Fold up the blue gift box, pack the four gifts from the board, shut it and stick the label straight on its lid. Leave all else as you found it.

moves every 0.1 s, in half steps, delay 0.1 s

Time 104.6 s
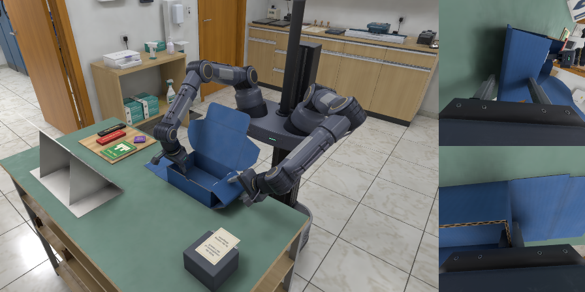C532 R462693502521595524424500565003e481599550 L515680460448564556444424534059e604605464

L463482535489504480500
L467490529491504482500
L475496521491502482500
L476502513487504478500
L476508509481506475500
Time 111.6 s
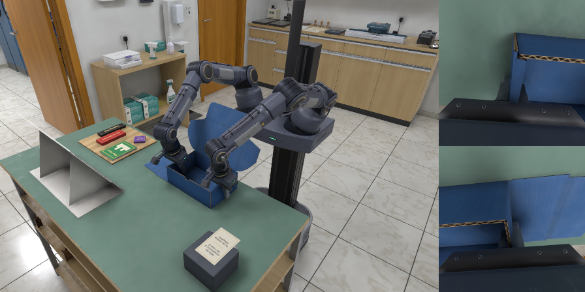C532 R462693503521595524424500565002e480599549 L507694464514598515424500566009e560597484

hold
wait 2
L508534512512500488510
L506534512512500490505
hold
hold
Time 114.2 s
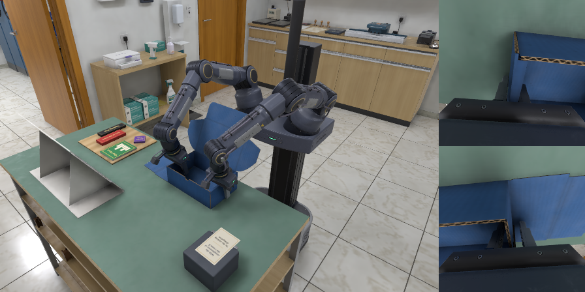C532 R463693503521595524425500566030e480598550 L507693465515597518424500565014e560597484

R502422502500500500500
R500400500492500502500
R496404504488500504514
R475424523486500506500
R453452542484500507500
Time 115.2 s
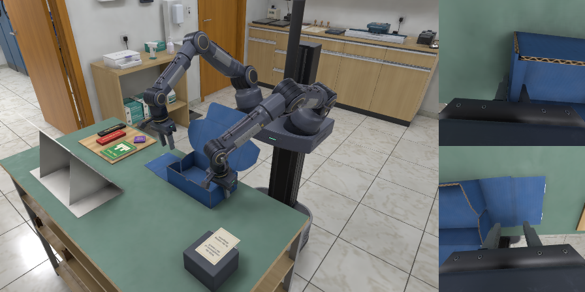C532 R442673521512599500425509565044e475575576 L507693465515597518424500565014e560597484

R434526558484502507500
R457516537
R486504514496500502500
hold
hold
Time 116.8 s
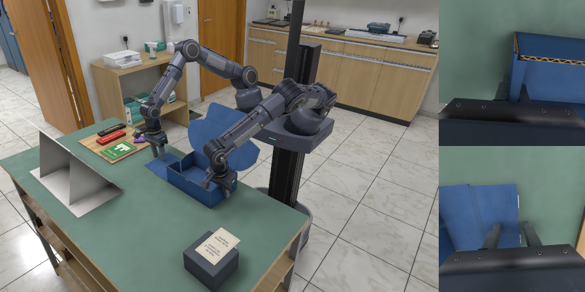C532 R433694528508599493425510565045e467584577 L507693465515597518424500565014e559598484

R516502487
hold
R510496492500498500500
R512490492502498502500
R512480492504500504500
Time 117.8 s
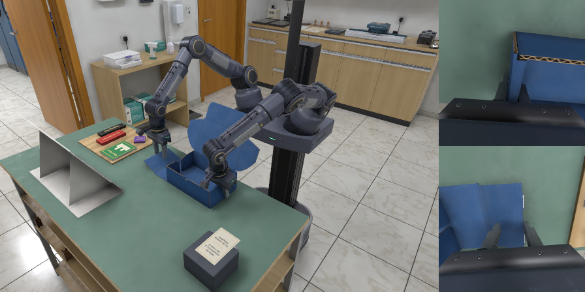C532 R435687526497600503424496565046e475578571 L506693465515597518424500565014e559598484

R523478479506500508500
R521486481504498504500
R516494485
hold
hold
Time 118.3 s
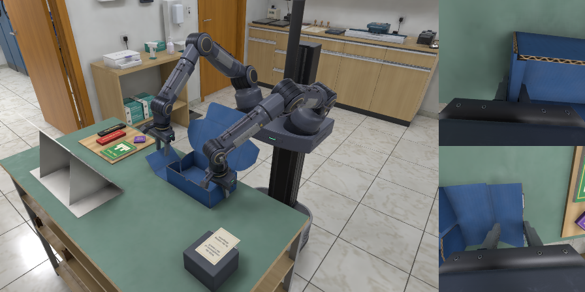C532 R438682524491599509425487565046e480575568 L506693465515597518424500565014e559598484

R523490479492498492500 L508518510
R537476467488498488500 L508518508
R553470454485498484500
R555472454485498482500 L508518508
R514472488483498483500
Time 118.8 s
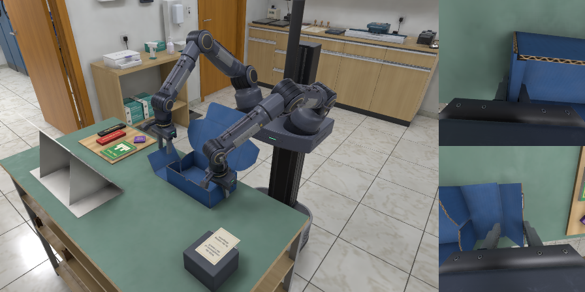C532 R444676519497600503425496565045e481572570 L506693465515597518424500565014e559598484

R461472533485500482500
R432482562485500482500
R428500564485500484500
R444518550492500490500
R461526535496500496500
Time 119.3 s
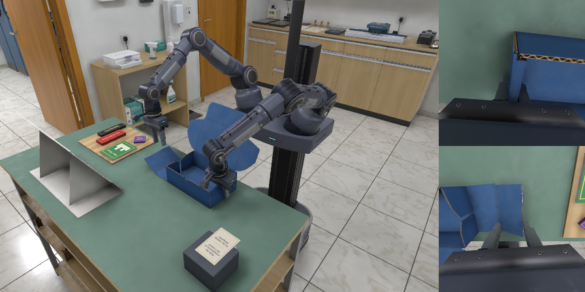C532 R432673529511599490425515565044e470575584 L506693465516597518424500565014e559598484

R469530529
R471534529498500500500
R477554523
R482570515500500500500
R496564504
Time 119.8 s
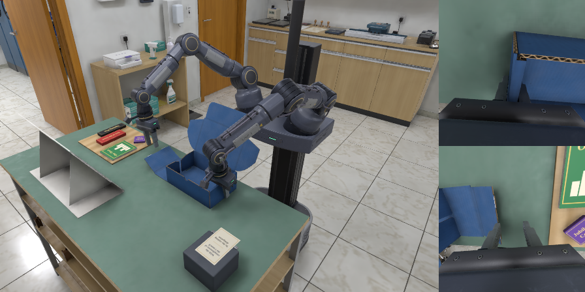C532 R424685536513599489425517564044e464584585 L506693465516597518424500565014e559598484

R506544496498500498500
R516516489492500490500
R523494481483500483500
R531480475479500477500
R535476471479500475525
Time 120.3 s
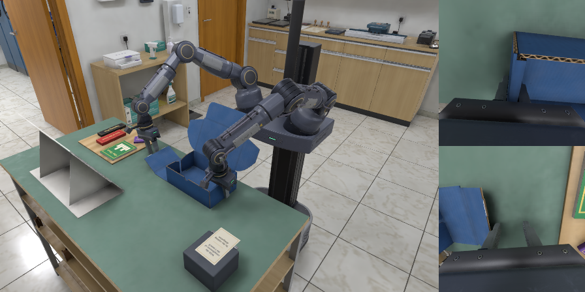C532 R427692533522596481427529562044e460589588 L506693465515597518424500565014e559598484

R541470467479500475500
R541468467479500475500
R545470465479500475500
R549478460481500473500
R557486456483500471500
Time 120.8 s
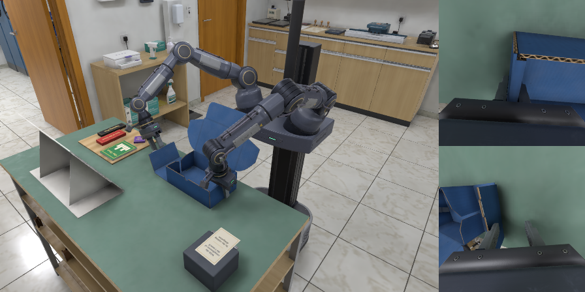C532 R436685526541584465436554555058e457591592 L506693465516597518424500565014e559598484

R557492458487502472500
R539496475491500482500
R516498491
R504498500500500498500
hold
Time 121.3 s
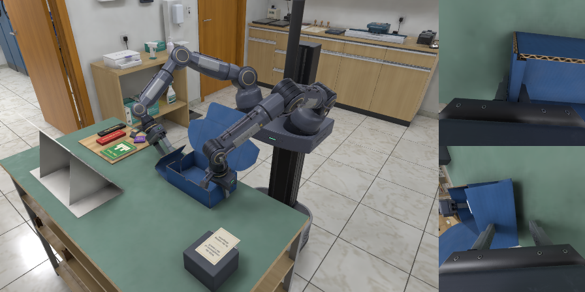C532 R446683518556571457449570549069e455596592 L506693465515597518424500565014e559598484

hold
R518504489496502490500
R533504479491502480500
R541496475495502480500
R543484471502500488500
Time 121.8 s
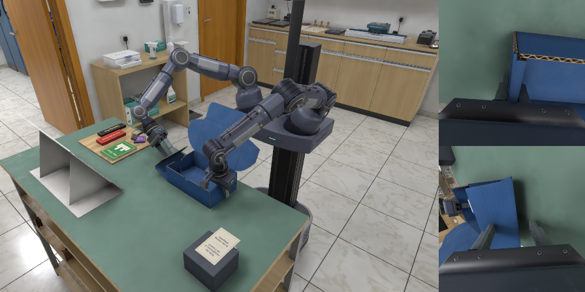C532 R450683516561565454455576548069e454599592 L506693465516597518424500565014e559598484

R545474467508500498500
R545472467514498506475
R541480469518496511500
R537488471518496513500
R527494477516498511500
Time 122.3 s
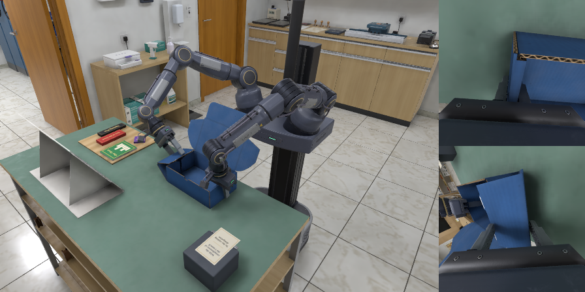C532 R461677507561570462454570555070e460592583 L506693465516597518424500565014e559598484

R521496481514498510500
R513500480519496515500
R509506478523494523500
R505510484525494525500
R504512494527494525500
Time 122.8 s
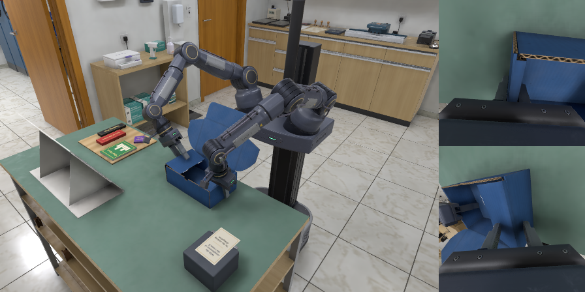C532 R465678502550584479442551564045e468587572 L506693465516597518424500565014e559598484

R504516498527492525500
R506520500527492525500
R506522500527492525500
R506524502527490523500
R504530502527490523500
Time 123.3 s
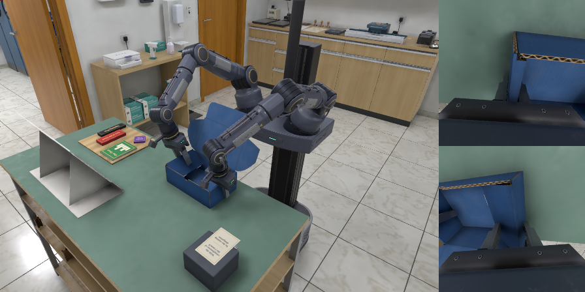C532 R466681501530595504429519568045e479586558 L506693465515597518424500565014e559598484

R502536506527492523481
R491542516516494511500
R479542525508498502500
R479528521
hold
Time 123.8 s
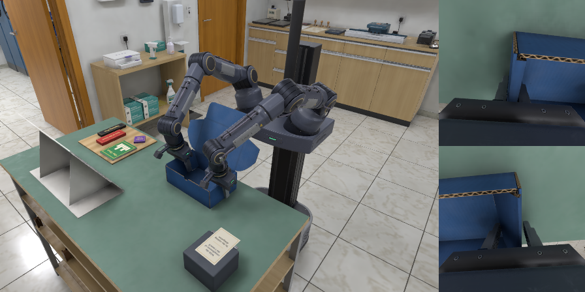C532 R464690504519596520425501566033e482592552 L506693465516597518424500565014e559598484

hold
R496502506502500502485
hold
hold
hold
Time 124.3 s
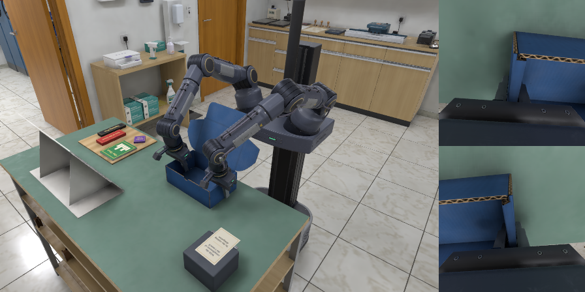C532 R464691504518596521425500566014e482593551 L506693465516597518424500565014e559598484

R496500504
R496508504
R496520504
R498534504
R498546506
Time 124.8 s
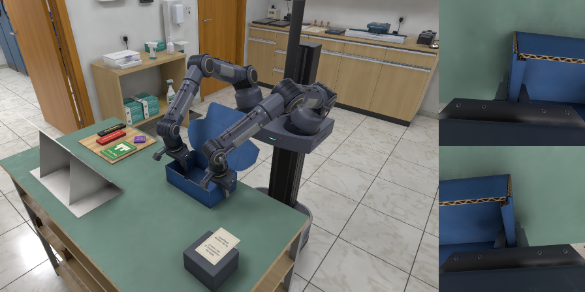C532 R463692504518596521425500566013e482593551 L506693465516597518424500565014e559598484

R500544508
R500538510508500494493
R502536512510500492493
R502536512510500492493
hold
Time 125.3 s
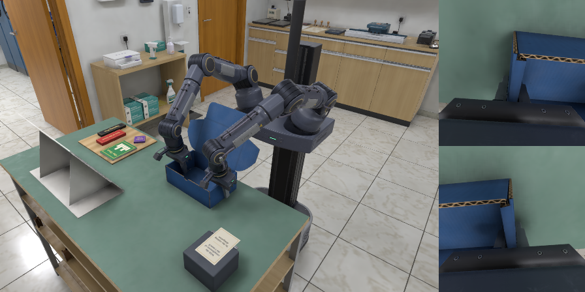C532 R462694503514598516424500566013e482592552 L506693465516597518424500565014e558599484

hold
R506534512512502490495
R506534512514502490495
R506534512514502490495
R508534510512502490510
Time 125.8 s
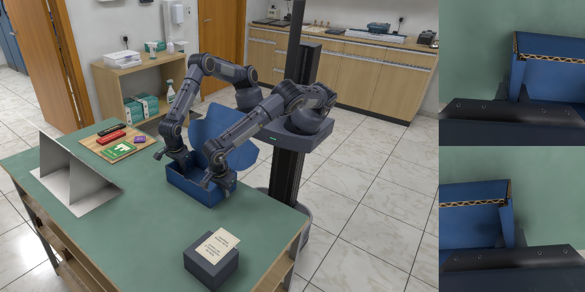C532 R462694504514598516424500565009e482592552 L506693465516597518424500565014e558599484

R508534510512502490505
hold
hold
hold
hold
hold
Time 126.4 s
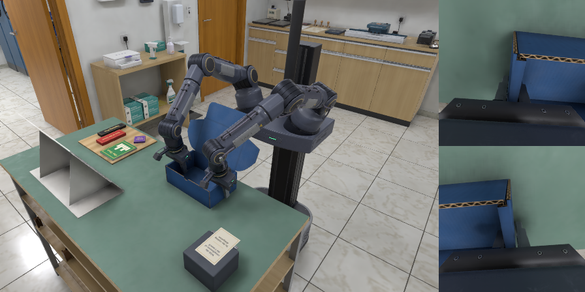C532 R462694503514598516424500565014e482592552 L506693465516597518424500565014e558599484

hold
hold
R508534510
hold
hold
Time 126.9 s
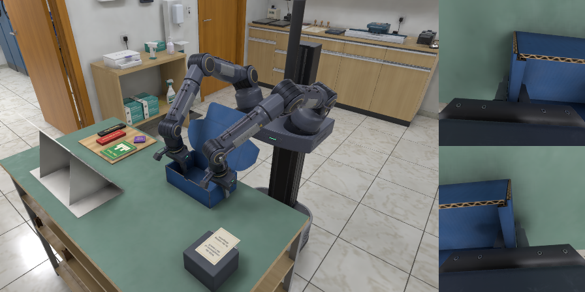C532 R462694503514598516424500566014e482593552 L507693465516597518424500565014e558599484

R508532510
R508524510
R510516510
R510514508
R508516508
hold
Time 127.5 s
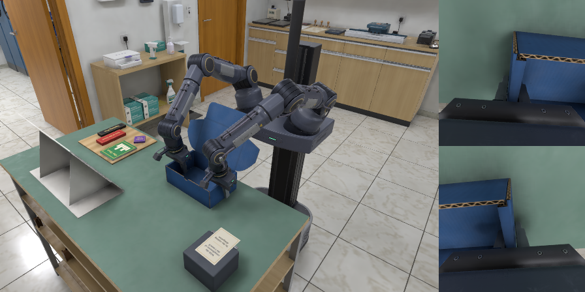C532 R463693504515597517425500566014e482593552 L506693465516597518424500565014e559598484

hold
R504510504506500498526 L504510506504500496526
R500496502502500500500 L500496504500500498500
R502458502 L500456502
R502414504 L502414504
R498390508 L510390504500500500500
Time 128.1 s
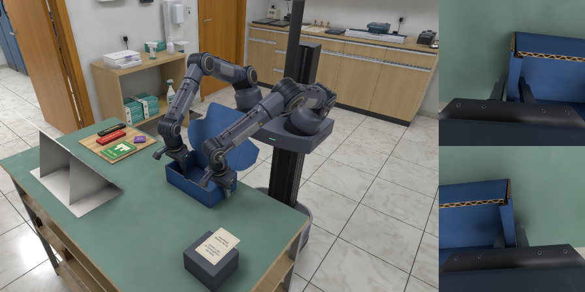C532 R462688503515597517425500566018e483587554 L506687465516597517424501565040e561592486

R489402518500500500500 L520400503502500500500
R465430539498498502500 L534420499510494502500
R444460560496498504540 L548444496518486505524e559474478
R432484574494500504540 L560464496524482509500
R428498578494498504540 L564474496526480511500
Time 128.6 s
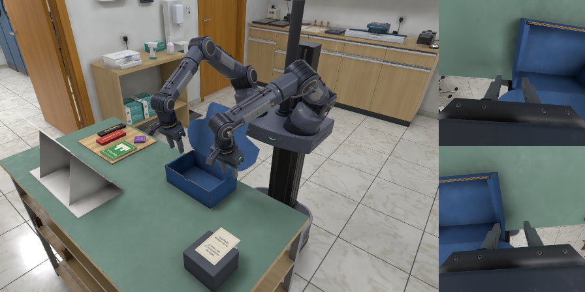C532 R455669511514598516424500565054e483577563 L513666465513596524421495561040e570582485

R428506578494498506540 L564482498528478509500
R428506578494498506530 L562484496528478509500
R426504578492498506500 L562484496528478511500
R430504576492498506500 L562482496528480511500
R428506578492500506500 L564482496528478511500
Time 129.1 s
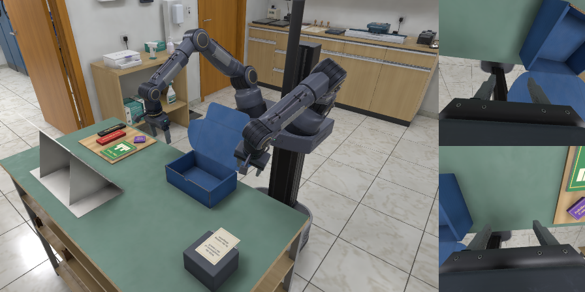C532 R433669534508599509423500564098e475572580 L531660463494586551412472538064e593579478

R428506576494500506500 L562484498528478509500
R426504578494498508500 L564484500528478509500
R426504578492498508500 L562486504528480511500
R430504576492498506500 L559488516528480511500
R434504572494498506500 L557494528528478511500
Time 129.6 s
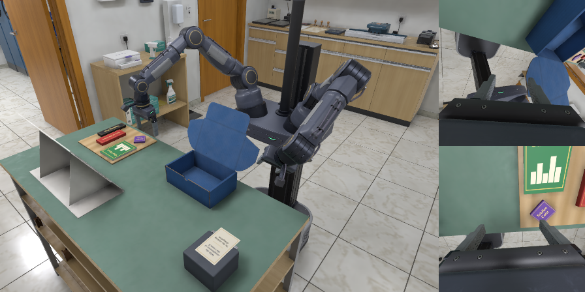C532 R413671554502600503422500563110e468574592 L547656463474569568411456511064e610579476

R459502545 L549498538528478509500
R487500516498500502500 L542502547528480509500
L538504553528480511500
L536506555528480511500
L534506557528478511500
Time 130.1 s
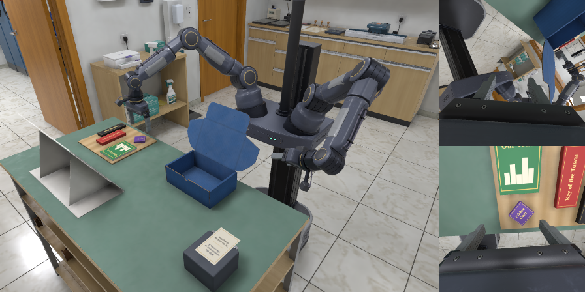C532 R406671562500600500422500562110e467575595 L559656475454546576416449480064e624578477

L534506557528478511500
L532506555526480509500
L532506555528480509500
L532506557528478511500e548522502
L534506557528478511500
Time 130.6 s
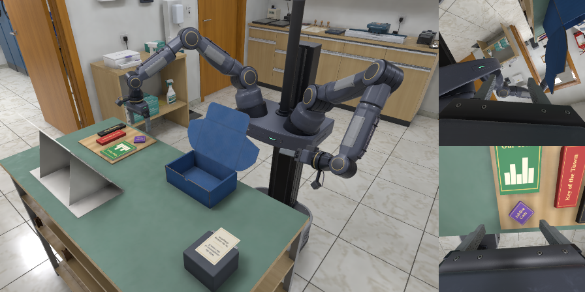C532 R406671562500600500422500562110e467575595 L567658489437523574427450454064e633580479

L534506557528480511500
L530506553526482509500
L517502533514488506500
L506500512504496502500
hold
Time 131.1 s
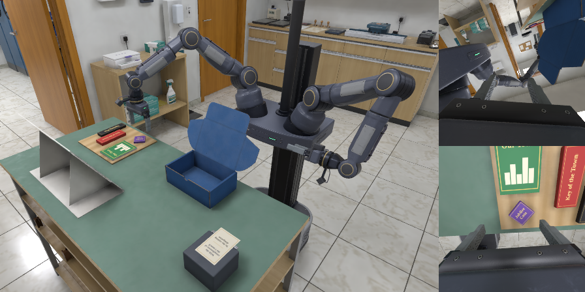C532 R406671562500600500422500562110e467575595 L574659502423501564442457431064e644587480

hold
hold
hold
L504500502
hold
hold
